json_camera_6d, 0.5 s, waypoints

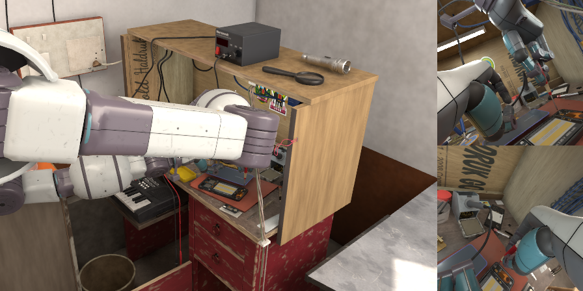R 89 71 1418, 4 86 51, 99 4 -16, 0, tips 21 44 153, 25 70 155, 9 56 79. L 22 64 1496, 69 46 56, -56 83 0, 0, tips 24 -45 133, 27 -72 135, 9 -54 93. Base. Camera 1592, 3 -88 -47
{"right": {"position": [0.089, 0.071, 1.418], "rotation": [0.157, -0.507, 0.848, 0.987, 0.043, -0.157], "gripper": 0.000, "thumb": [0.021, 0.044, 0.153], "index": [0.025, 0.070, 0.155], "middle": [0.009, 0.056, 0.079]}, "left": {"position": [0.022, 0.064, 1.496], "rotation": [0.466, 0.310, -0.829, -0.558, 0.830, -0.002], "gripper": 0.000, "thumb": [0.024, -0.045, 0.133], "index": [0.027, -0.072, 0.135], "middle": [0.009, -0.054, 0.093]}, "base": [0.000, 0.000, 0.000]}

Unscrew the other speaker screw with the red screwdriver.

{"right": {"position": [0.090, 0.071, 1.417], "rotation": [0.183, -0.494, 0.850, 0.981, 0.039, -0.189], "gripper": 0.000, "thumb": [0.023, 0.057, 0.149], "index": [0.026, 0.056, 0.150], "middle": [0.009, 0.056, 0.079]}, "left": {"position": [0.022, 0.064, 1.496], "rotation": [0.465, 0.311, -0.829, -0.558, 0.830, -0.001], "gripper": 0.000, "thumb": [0.024, -0.045, 0.133], "index": [0.027, -0.072, 0.136], "middle": [0.008, -0.054, 0.092]}, "base": [0.000, 0.000, 0.000]}
